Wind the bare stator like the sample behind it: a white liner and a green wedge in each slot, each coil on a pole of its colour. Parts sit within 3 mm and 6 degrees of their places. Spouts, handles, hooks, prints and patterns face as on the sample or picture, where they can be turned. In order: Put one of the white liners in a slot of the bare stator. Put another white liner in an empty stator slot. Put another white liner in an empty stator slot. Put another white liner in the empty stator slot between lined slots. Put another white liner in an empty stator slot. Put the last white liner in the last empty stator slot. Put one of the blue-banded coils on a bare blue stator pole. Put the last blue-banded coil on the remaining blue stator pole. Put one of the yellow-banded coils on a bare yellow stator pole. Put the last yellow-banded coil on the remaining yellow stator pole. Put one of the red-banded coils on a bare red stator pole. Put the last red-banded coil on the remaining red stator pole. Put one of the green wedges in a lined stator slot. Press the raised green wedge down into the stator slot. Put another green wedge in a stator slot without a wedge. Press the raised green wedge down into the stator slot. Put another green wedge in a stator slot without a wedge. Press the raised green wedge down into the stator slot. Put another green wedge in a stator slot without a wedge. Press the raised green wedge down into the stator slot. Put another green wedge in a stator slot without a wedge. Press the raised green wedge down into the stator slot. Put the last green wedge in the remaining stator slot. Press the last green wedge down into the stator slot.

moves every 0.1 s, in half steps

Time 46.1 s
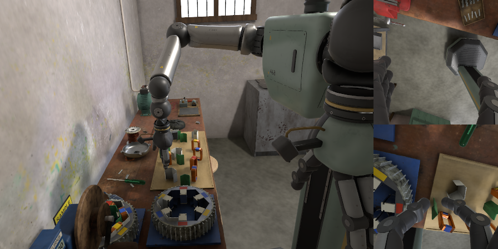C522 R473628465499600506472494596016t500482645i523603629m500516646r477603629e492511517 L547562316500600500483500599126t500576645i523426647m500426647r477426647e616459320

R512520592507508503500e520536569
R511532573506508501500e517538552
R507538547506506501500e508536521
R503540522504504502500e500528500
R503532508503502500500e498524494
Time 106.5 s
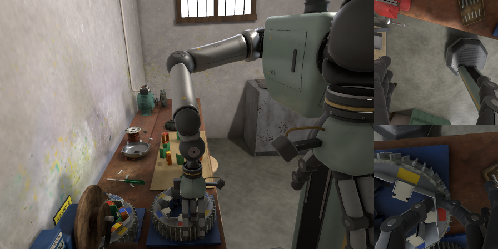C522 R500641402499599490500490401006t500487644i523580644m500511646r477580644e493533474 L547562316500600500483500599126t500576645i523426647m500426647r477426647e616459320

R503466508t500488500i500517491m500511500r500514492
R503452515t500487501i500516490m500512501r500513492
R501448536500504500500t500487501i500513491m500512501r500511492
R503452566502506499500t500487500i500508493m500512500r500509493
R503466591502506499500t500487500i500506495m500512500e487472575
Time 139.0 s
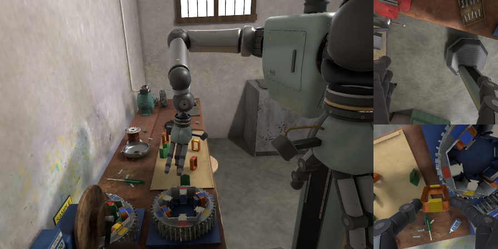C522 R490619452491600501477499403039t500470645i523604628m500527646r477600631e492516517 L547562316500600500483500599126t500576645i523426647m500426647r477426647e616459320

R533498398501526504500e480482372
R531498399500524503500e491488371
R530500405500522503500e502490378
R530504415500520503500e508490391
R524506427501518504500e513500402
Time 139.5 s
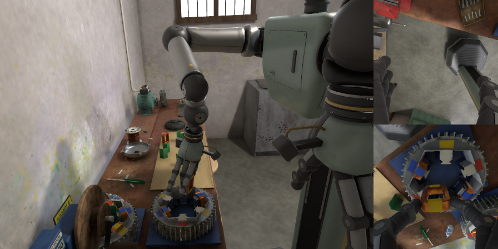C522 R498620425489599504456499410039t500470645i523604628m500527646r477601631e490513484 L547562316500600500483500599126t500576645i523426647m500426647r477426647e617459320

R518516446500514503500e511516433
R513522463498510501500
R507520483
R504516495
R501508502
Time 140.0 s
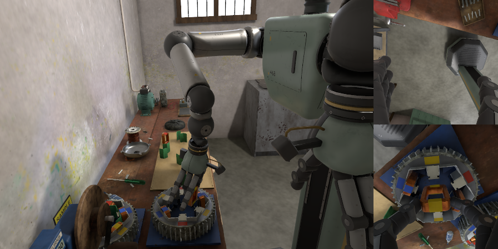C522 R501626416488599506449499414039t500470645i523604628m500527646r477601631e492517473 L547562316500600500483500599126t500576645i523426647m500426647r477426647e617459320

R502502503500500500500
hold
hold
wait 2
R501498504
hold
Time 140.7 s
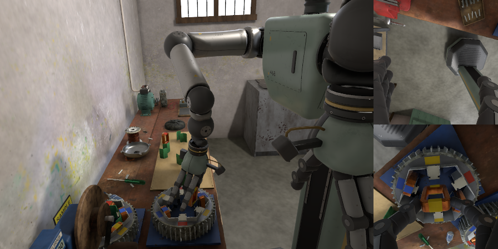C522 R501626416488599506449499414039t500470645i523604628m500527646r477601631e492518473 L547562316500600500483500599126t500576645i523426647m500426647r477426647e617459320

R502498503
hold
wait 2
R502510503501500502500
R502522503
R504534502
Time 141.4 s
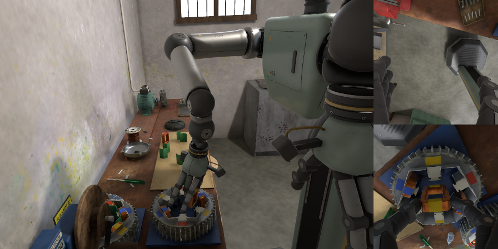C522 R501629416488599506449499414039t500470645i523604628m500527646r477601631e492519472 L547562316500600500483500599126t500576645i523426647m500426647r477426647e617459320

R503542500
R503550500
R503548500
R504540502e506526488
R504528502e504512492
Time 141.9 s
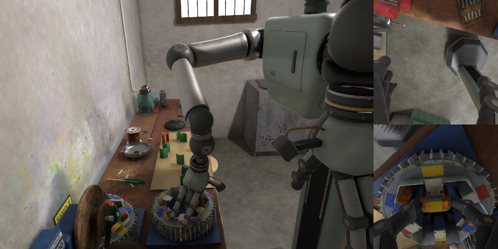C522 R501641416488599507449499414039t500470645i523604628m500527646r477601631e494528470 L547562316500600500483500599126t500576645i523426647m500426647r477426647e616459320

R503514500e504510492
R504508502
R506502501496500498500
R509500499494500492500
R510500497493500487500
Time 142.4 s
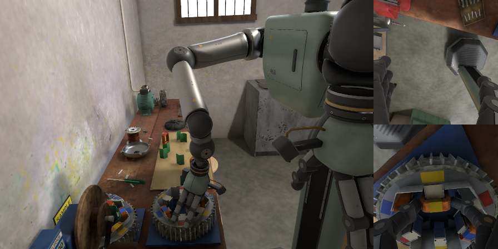C522 R502644415490599504449499414039t500470645i523604628m500528646r477601631e494530471 L547562316500600500483500599126t500576645i523426647m500426647r477426647e616459320

R510500497492500489500
R512500496492500489500
R515500494494500492500
R515500494497500495500
R515500494
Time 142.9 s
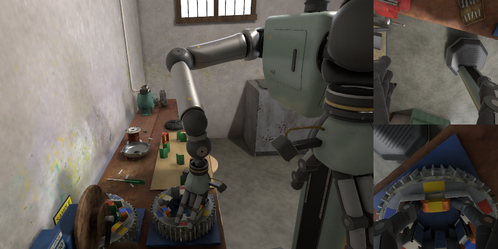C522 R505644414499600499449499414039t500470645i523604628m500528646r477601631e493531475 L547562316500600500483500599126t500576645i523426647m500426647r477426647e616459320

R510500497
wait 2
Rt500512497i500501499m500482495
Rt500504499m500494499r500501499
Rt500499500i500499500m500501500r500501500
R501498502
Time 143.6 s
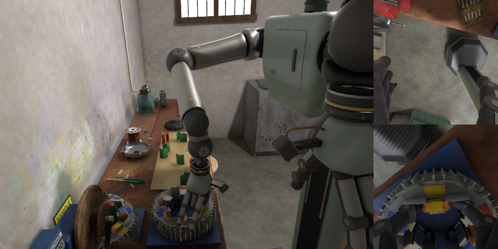C522 R506644413499600499449499414041t500470645i523604628m500529647r477601631e493531474 L547562316500600500483500599126t500576645i523426647m500426647r477426647e616459320

Rt500499500
R501496502t500499500i500502498m500501500r500499501
R501486502t500497500m500503500r500501500
R502472503t500494500m500506500r500500501
R501454512500494500500t500493500i500503497r500501499
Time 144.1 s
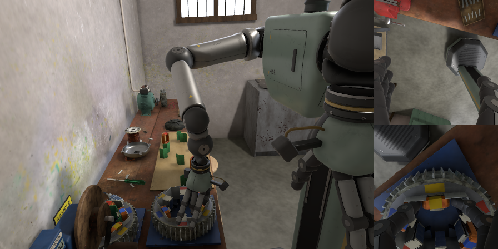C522 R507641413499600499449498414047t500467645i523600631m500532647r477601630e492530475 L547562316500600500483500599126t500576645i523426647m500426647r477426647e616459320

R502440523500486500500t500496500i500503497e491454521
R501442553500476500500t500499500e487444544
R500452583500468500500r500501499
R500468603500464500500i500504496
R501486612500462500500i500503497
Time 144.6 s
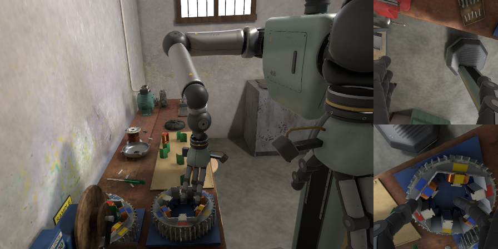C522 R506628429499600498471498404054t500463645i523600632m500535647r477602629e489517491 L547562316500600500483500599126t500576645i523426647m500426647r477426647e617459321

R501496615502462499500e503476594
R501498612502464499500e510476596
R501500612500462500500i500503498e518482600
R501500612500462500500e528500618
R501498612500464500500i500503497e540518629
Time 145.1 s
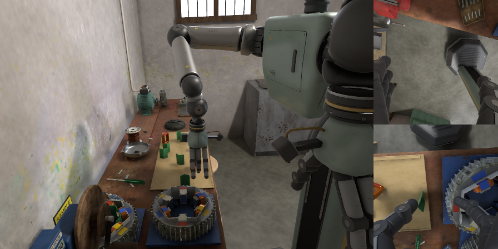C522 R506628457500600498503498400054t500463645i523601631m500535647r477602629e493512521 L547562316500600500483500599126t500576645i523426647m500426647r477426647e616459320

R504502615502464499500e553528629
R503502614502462499500i500501499e567528629 Le494502499
R501498612500462500500e580520622
R501498612500462500500e591516614
R504500613502462499500e596516601
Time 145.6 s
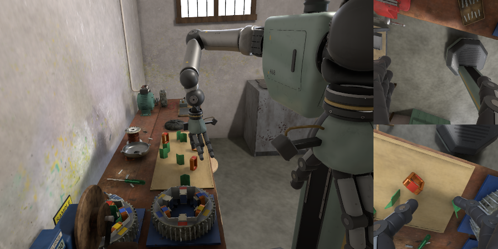C522 R506627491501600497541497409054t500463645i523603629m500535647r477602629e514519556 L547562316500600500483500599126t500576645i523426647m500426647r477426647e616459320

R501500612502462499500
R501500612500462500500
R501500612500462500500
R503500611500462500500
R502500609501462502500
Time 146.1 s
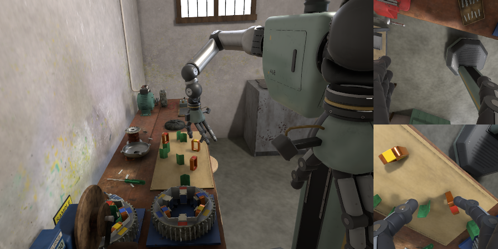C522 R506628521502600497570496429054t500463645i523603629m500535647r477602629e543521576 L547562316500600500483500599126t500576645i523426647m500426647r477426647e616459320

R502504606503464500500
R502514592502468499500
R500526576500472500500
R501536553500478500500
R502538530503486500500
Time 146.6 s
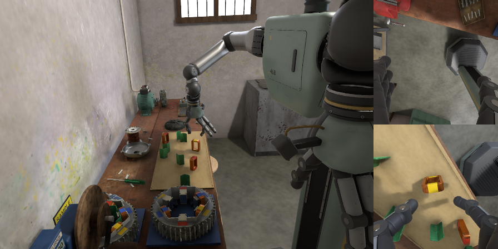C522 R506633544503600498587496451054t500463645i523603629m500535647r477602629e557523580 L547562316500600500483500599126t500576645i523426647m500426647r477426647e616459320

R501530512501494502500
R501522502
R502510499
hold
hold
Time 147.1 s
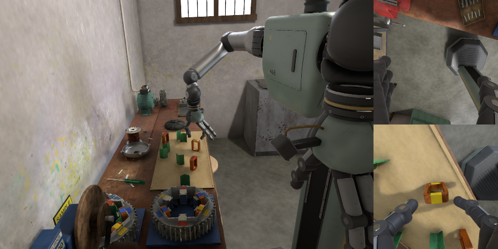C522 R506639546502600498588497453054t500463645i523603629m500535647r477602629e555523580 L547562316500600500483500599126t500576645i523426647m500426647r477426647e616459320

hold
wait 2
R502498496
R501498494
hold
hold
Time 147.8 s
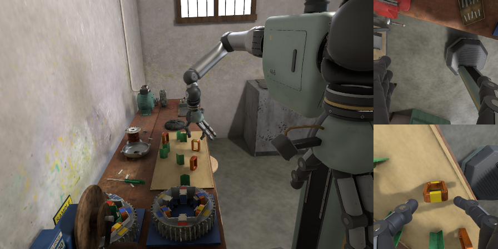C522 R506638545502600498588497453054t500463645i523603629m500535647r477602629e555523580 L547562316500600500483500599126t500576645i523426647m500426647r477426647e616459320

R503500500
R503502500500498500500
R502514499502498499500
R500526497502498499500
R500526497
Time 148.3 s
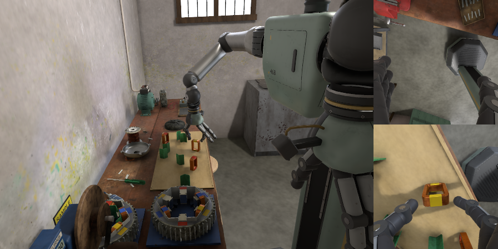C522 R506643545503600499589497454054t500463645i523603629m500535647r477602629e552524579 L547562316500600500483500599126t500576645i523426647m500426647r477426647e616459320

R502522499500498500500
R502512499
hold
hold
hold
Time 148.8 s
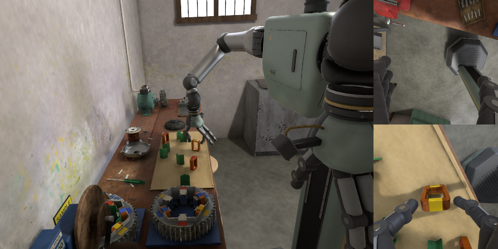C522 R506645545503600499589497455054t500463645i523603629m500535647r477602629e550524578 L547562316500600500483500599126t500576645i523426647m500426647r477426647e616459320

Rt500502500m500498500
R502500499t500505500m500495500
R502502499
Rt500505500m500495500
Rt500505500m500495500
Rt500505500m500495500
Rt500501500m500499500
Rt500506499i500498502m500490498r500498502
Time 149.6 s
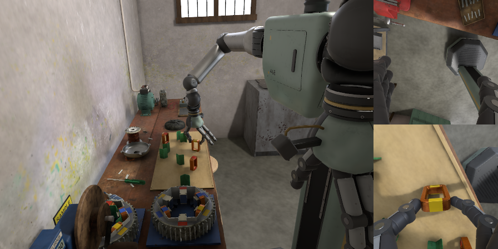C522 R506645545503600499589497455043t500469645i523603629m500530647r477602629e549524578 L547562316500600500483500599126t500576645i523426647m500426647r477426647e616459320

R503500500t500512497i500494505m500481494r500494505
Rt500517495m500475491
Ri500494505m500476492r500494505
Rt500517495i500494505m500475492r500494505
Ri500506494r500506495
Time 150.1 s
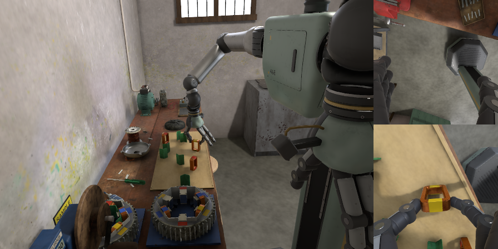C522 R506646545503600499589497455039t500470645i523595636m500528646r477595636e549524578 L547562316500600500483500599126t500576645i523426647m500426647r477426647e616459320

Ri500505495r500504496
Ri500505495r500503497
Ri500504496r500503497
Ri500502499r500503497
Rr500504497
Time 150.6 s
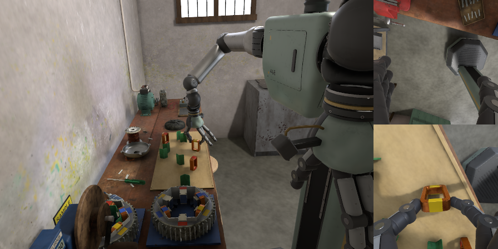C522 R506646545503600499589497455039t500470645i523603629m500528646r477596635e549524578 L547562316500600500483500599126t500576645i523426647m500426647r477426647e616459320

Ri500501500
hold
hold
hold
R500490500
R502480499
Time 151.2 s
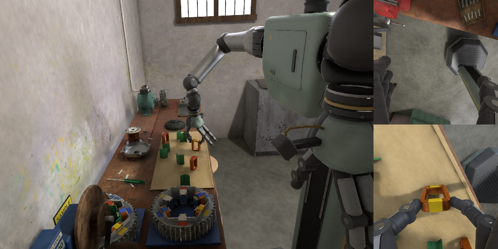C522 R506645545503600499589497455039t500470645i523603629m500528646r477600632e550524578 L547562316500600500483500599126t500576645i523426647m500426647r477426647e616459320

R502466499
R503452500
R502436499
R503428493500498500500
R496424473498486501500
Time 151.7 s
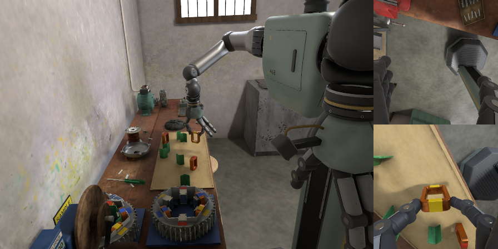C522 R506631544503600499590497455039t500470645i523603629m500528646r477600632e557523581 L547562316500600500483500599126t500576645i523426647m500426647r477426647e616459320

R491428450498474501500
R485448424497468500500
R481472408497466500500
R480486399497462500500
R481494398496462501500
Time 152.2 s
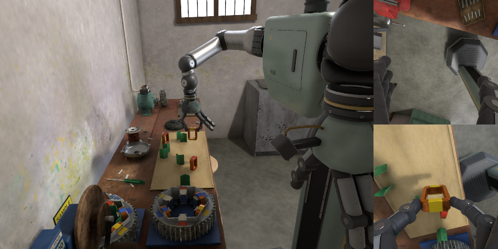C522 R501619524503600497599497484039t500470645i523603629m500528646r477600632e544521577 L547562316500600500483500599126t500576645i523426647m500426647r477426647e616459320

R482498395496462501500
R482498400496464501500
R481498398496464501500
R480498399496464501500
R480498399497464500500
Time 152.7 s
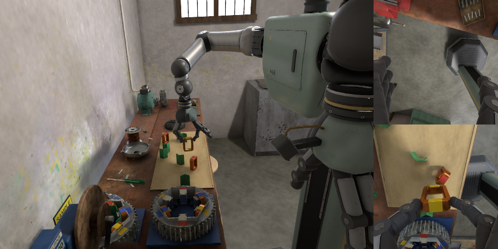C522 R496619496504600495598497519039t500470645i523603629m500528646r477600632e520521562 L547562316500600500483500599126t500576645i523426647m500426647r477426647e616459320

R481498398497464500500
R480498396494464499500
R480498399494464499500e433496413
R482498402497464500500
R481496401497464500500
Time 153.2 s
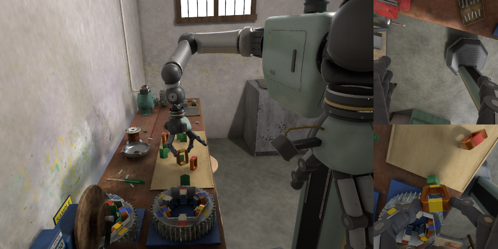C522 R491620470507600494587497549039t500470645i523603629m500528646r477600632e500521538 L547562316500600500483500599126t500576645i523426647m500426647r477426647e616459320

R481496401496464498500
R481498401496462498500
R482500402496464498500
R481500405496466498500
R484504416497470500500
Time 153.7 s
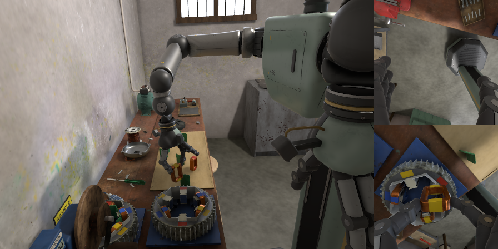C522 R485620440512599494563497578039t500470645i523603629m500528646r477600632e491522511 L547562316500600500483500599126t500576645i523426647m500426647r477426647e616459320

R487510430497474500500
R490518448497480500500e495502435
R493522466498488501500e497508451
R497520485500494500500e498514470
R502518499e502512489
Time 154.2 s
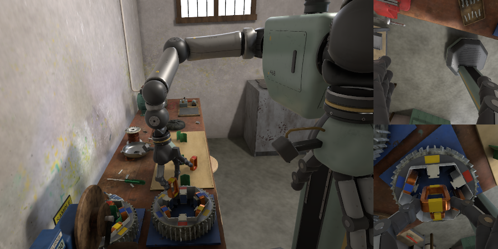C522 R482625427513599496549497587039t500470645i523603629m500528646r477600632e489524495 L547562316500600500483500599126t500576645i523426647m500426647r477426647e617459320

R501508502498500501500
hold
hold
hold
hold
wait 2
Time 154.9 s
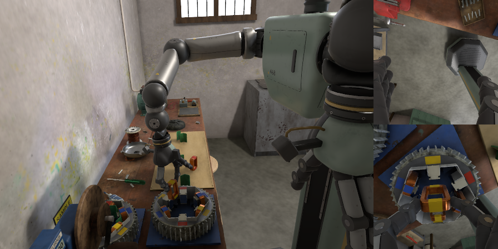C522 R482627427513599495549497587039t500470645i523603629m500528646r477600632e489524495 L547562316500600500483500599126t500576645i523426647m500426647r477426647e617459320

R502496506
hold
R502498503
hold
hold
R501508502
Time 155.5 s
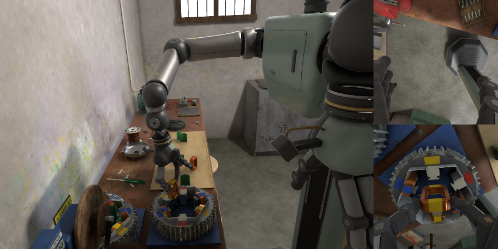C522 R482627427513599495549498587039t500470645i523603629m500528646r477600632e489524496 L547562316500600500483500599126t500576645i523426647m500426647r477426647e617459320

R503522500
R501534502
R500542503
R501548504
R501548504
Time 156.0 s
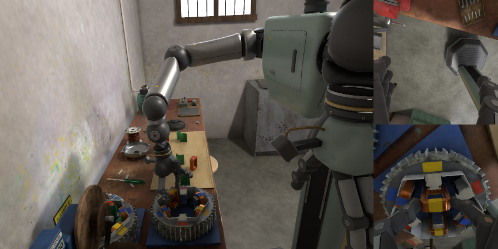C522 R482638427514599495549497587039t500470645i523603629m500528646r477600632e490530493 L547562316500600500483500599126t500576645i523426647m500426647r477426647e617459320

R502540503
R501528502
R500516503
R500506503
R498500504501500504500
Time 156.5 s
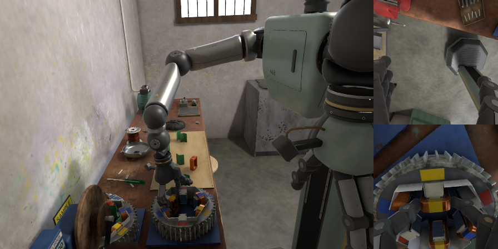C522 R482644427513599495549498587039t500470645i523603629m500528646r477600632e491535492 L547562316500600500483500599126t500576645i523426647m500426647r477426647e617459320

R495500506504500509500
R493500507508500511500
R492500506507500513500
R490500507505500511500
R490498510506502508500
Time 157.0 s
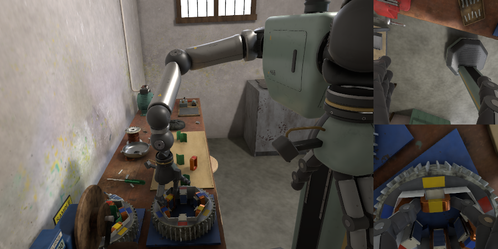C522 R479644429503600501550498587039t500470645i523603629m500528646r477600632e491534490 L547562316500600500483500599126t500576645i523426647m500426647r477426647e616459320

R488498511503500505500
R490500510
R493500507
hold
hold
hold
